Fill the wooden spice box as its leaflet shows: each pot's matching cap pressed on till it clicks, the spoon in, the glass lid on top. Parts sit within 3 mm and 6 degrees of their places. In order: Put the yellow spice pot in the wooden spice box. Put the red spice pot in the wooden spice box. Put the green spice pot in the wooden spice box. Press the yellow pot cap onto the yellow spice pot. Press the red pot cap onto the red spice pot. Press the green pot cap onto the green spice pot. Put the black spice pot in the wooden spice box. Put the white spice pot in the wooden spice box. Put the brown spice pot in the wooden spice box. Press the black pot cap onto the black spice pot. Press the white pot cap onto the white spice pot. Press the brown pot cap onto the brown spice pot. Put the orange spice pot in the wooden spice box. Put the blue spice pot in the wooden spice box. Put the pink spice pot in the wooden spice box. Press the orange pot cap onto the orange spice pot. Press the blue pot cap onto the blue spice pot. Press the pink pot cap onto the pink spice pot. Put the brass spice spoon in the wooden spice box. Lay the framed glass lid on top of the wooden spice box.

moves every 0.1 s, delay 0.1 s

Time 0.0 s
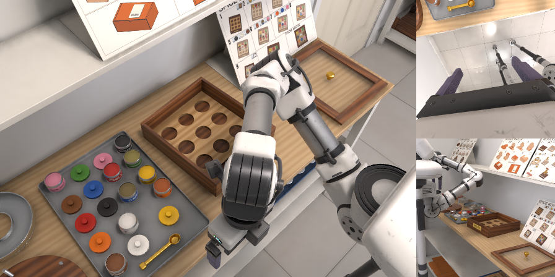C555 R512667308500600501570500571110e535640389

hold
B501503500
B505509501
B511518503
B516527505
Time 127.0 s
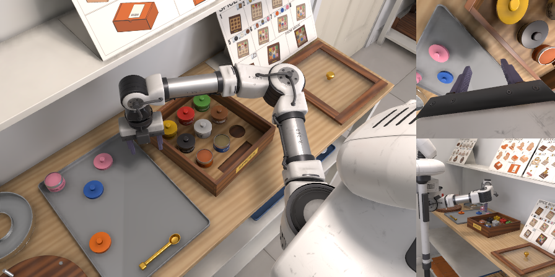C555 R451719392501600499597500523066e540666405

R448504486500495501500
R448504486501496501500
R448504486501496501500
R448504486500495500500
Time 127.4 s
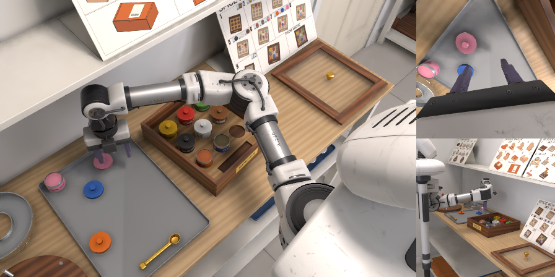C555 R430721386500600500596500529066e518667400

R448505486500495500500
R448505486500495501500
R449505486500496501500
R450506487500496501500
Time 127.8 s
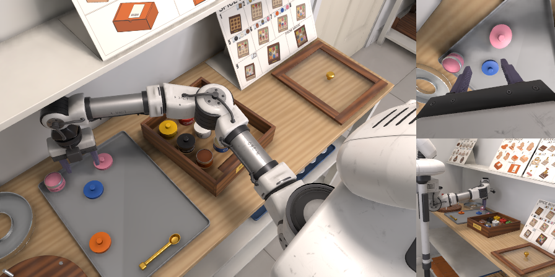C555 R408722380501600499593500536066e497670388

R456506488501495501500
R465506491501495501500
R476504495
R484503497500498501500
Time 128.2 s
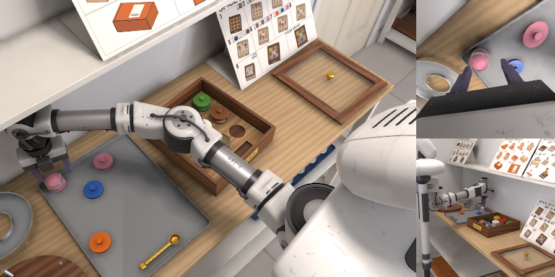C555 R393725376500600500591500541066e483672374

hold
hold
R500500501
hold
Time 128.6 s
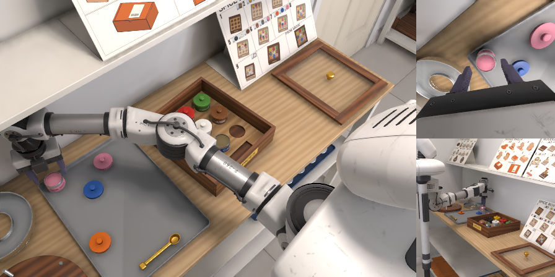C555 R391725376500600500591500542066e481673372

hold
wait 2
R500511500
R500521499
R500524500
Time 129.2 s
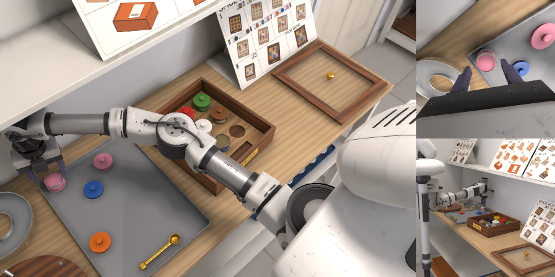C555 R391728375500600500591500542066e481675373

R500519500500500500460
R500512500500500500460
R500506500500500500460
hold
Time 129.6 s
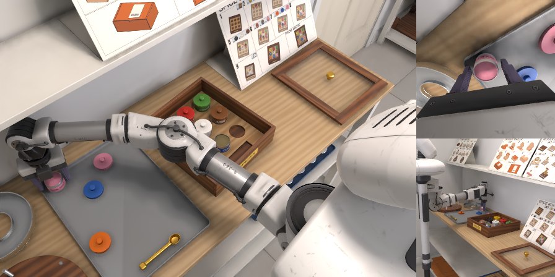C555 R391735375500600500591500542065e481678373

R500500500500501500460
R500500500500501500490
R500500500500500500490
R500500500500499500490
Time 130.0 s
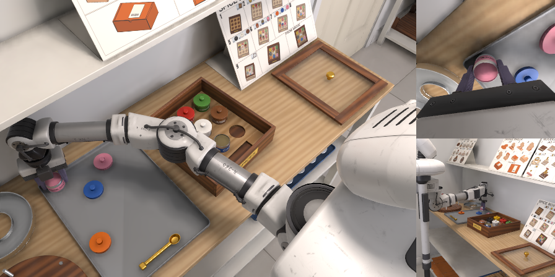C555 R391735375500600500591500542048e481678373

hold
hold
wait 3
R504490502
R511479504
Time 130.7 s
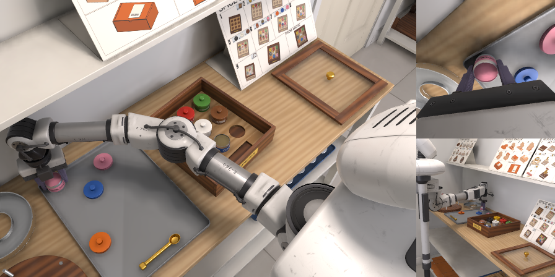C555 R391735375500600500591500542048e482677373

R526471509500502500500
R539471513500503500500
R548475518500503500500
R551480518500504499500
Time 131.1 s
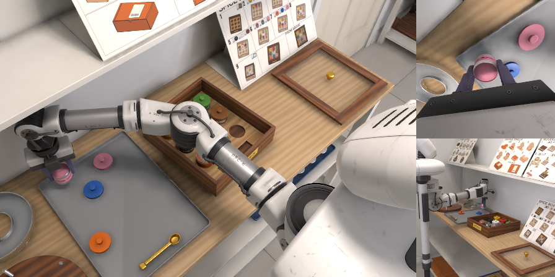C555 R403724380499600500592501540048e496670387

R552484518499505499500
R553487518499505499500
R554489519500504499500
R554491519500504499500
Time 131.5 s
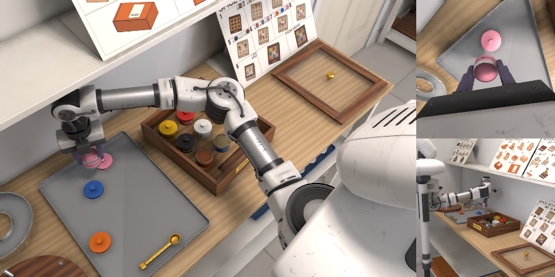C555 R425718387499600500594500534048e517666399

R554492519499504499500
R554493519499505499500
R554494519500505500500
R554495519500505500500
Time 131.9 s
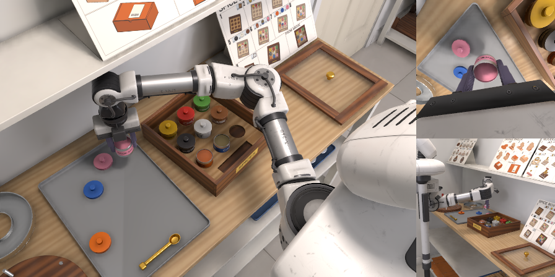C555 R447714395500600500596500528048e539664404

R554496519500505499500
R554497519499504499500
R554497519499504500500
R554498520500505500500
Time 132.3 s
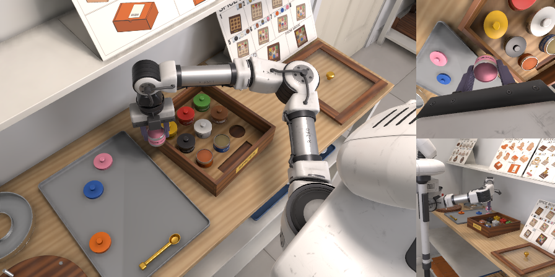C555 R469713403499600500598501521048e562664405

R554498519500505499500
R554499519500504499500
R554500519500504499500
R554501520500505500500
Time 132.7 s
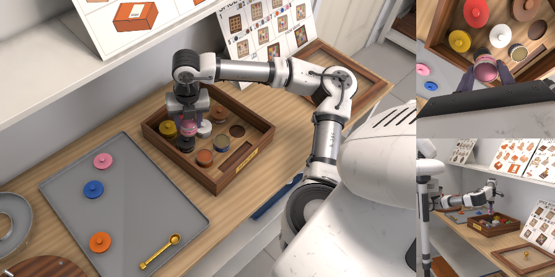C555 R492712411500600500599500515048e583665400

R553502519500505500500
R552502518500505500500
R545503516500504499500
R536503513500504499500
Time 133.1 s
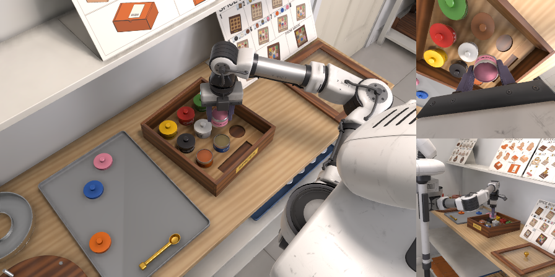C555 R514713418499600500600501508048e601668392

R525503509500503499500
R516502506500502500500
R508501503500501500500
hold
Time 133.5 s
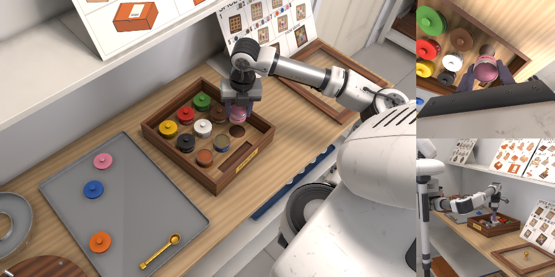C555 R523714422500600500600500504048e606670388

hold
hold
hold
R500509500
R500520500
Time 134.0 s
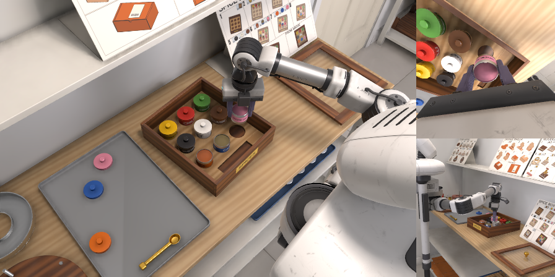C555 R524714422500600500600500504048e606670388

R500529500
R500532501
R500529500
R500524500
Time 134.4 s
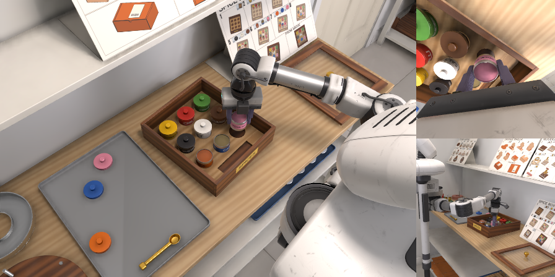C555 R524727422500600500600500504048e607676389

R500517500
R500512500
R500508500
R500505500500500500510
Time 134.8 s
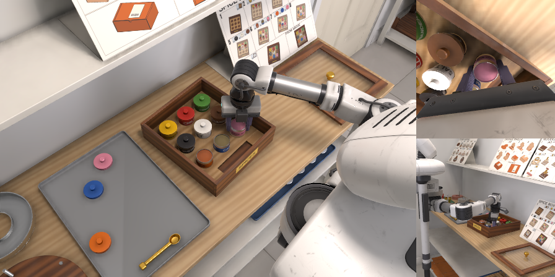C555 R524733422500600500600500504048e607679389

hold
hold
hold
hold
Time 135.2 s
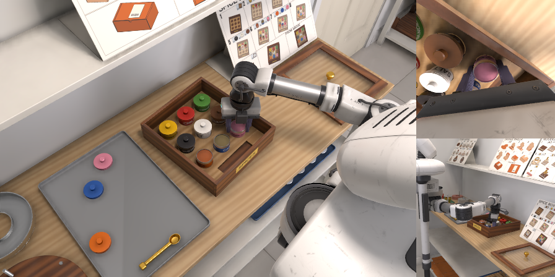C555 R524734422500600500600500504058e607679389

hold
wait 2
R500489500
R499476499
R494464494
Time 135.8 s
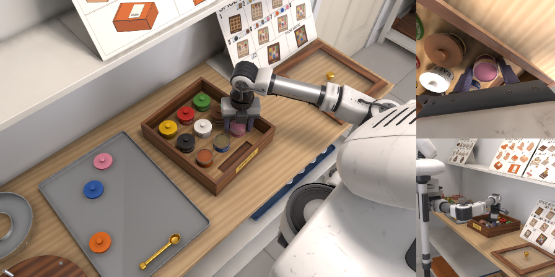C555 R524731422500600500600500504058e607677389

R486461487500500500473
R475470476
R466484467
R461494463
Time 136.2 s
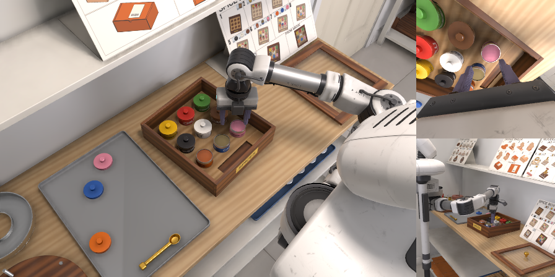C555 R516718415500600500600500504058e601669392

R459498462e468496518
R460500461
R460502461499500500500
R460503462
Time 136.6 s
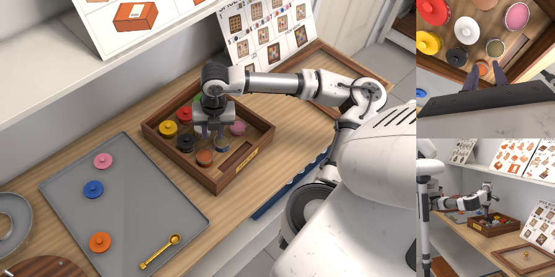C555 R499717399500600500600500504031e587667399

R459504462
R460504462
R460504462
R460505462
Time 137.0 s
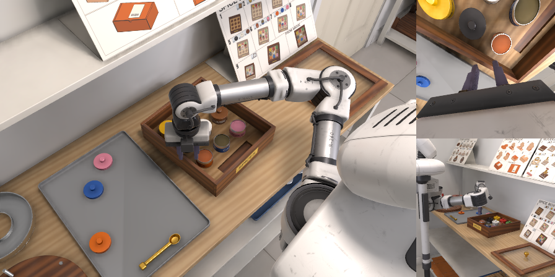C555 R482718383500600500600500504031e567664404

R460505462
R460505462
R460505462
R460506462
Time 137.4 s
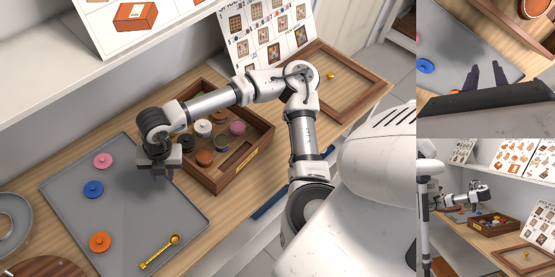C555 R466721367500600500600500504031e544662405

R460506462
R460505462
R460505462
R460505461
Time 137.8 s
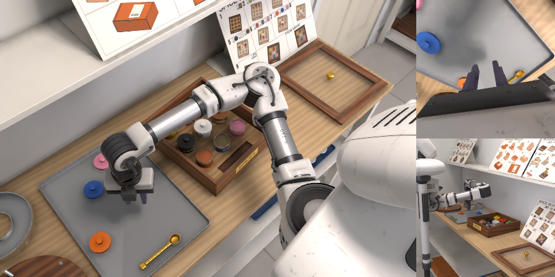C555 R449723351500600500600500504031e521662399

R461505462
R466504468
R473502475
R482501482
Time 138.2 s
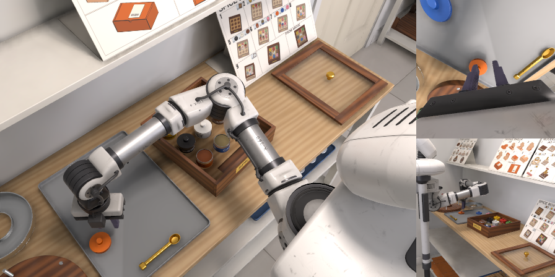C555 R434725337500600500600500504031e504663391

R488500488
R494500494500500500500
hold
hold
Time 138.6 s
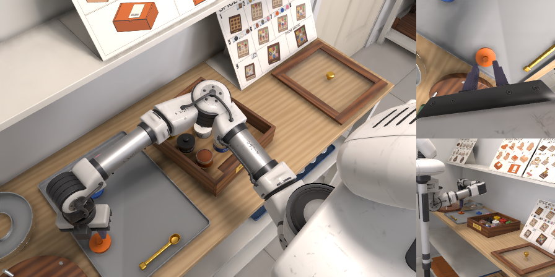C555 R429725332500600500600500504031e500663388

hold
hold
R499507501
R499514501
R500520500
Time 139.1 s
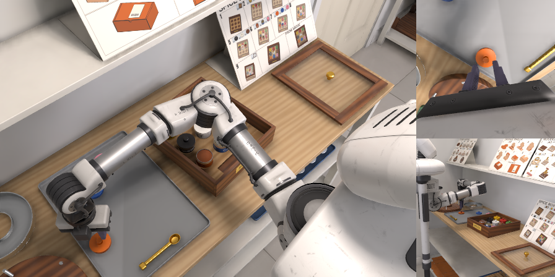C555 R429728333500600500600500504031e500664388

R501521500
R500518500
R500513500500500500469
R500508500
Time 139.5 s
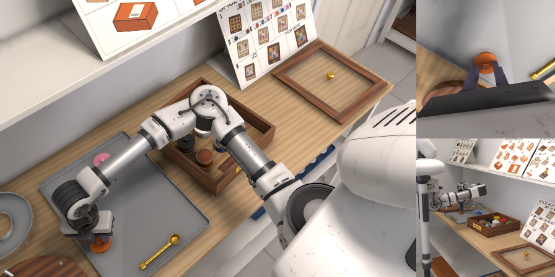C555 R429735333500600500600500504031e499668389

R500504500
hold
hold
hold
